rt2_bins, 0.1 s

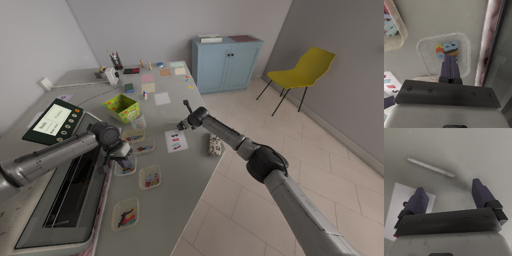R 768 -96 23, 58 29 -76, 47 -88 3, 94. L 566 218 40, -19 -6 -98, 30 95 -12, 0. Base. Camera 238 -17 564, 66 -14 -74, -21 -98 0

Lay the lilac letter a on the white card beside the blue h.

0 128 128 128 128 128 128 0 128 127 129 132 136 133 253 128 128 128
